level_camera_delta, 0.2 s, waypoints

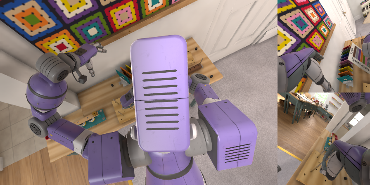R -179 806 209, -7 100 -2, -92 -7 -39, 0, tips 18 37 106, 19 53 108, 6 44 64, -10 42 56. L -263 520 337, -3 98 17, -41 14 -90, 96, tips 15 12 123, 21 -106 124, 4 -106 125, -13 -107 122. Base. Camera 926, -15 93 34, 99 16 0

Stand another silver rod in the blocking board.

R500503500500500500501t501507497i501493496m500500500r500500500 L500500500
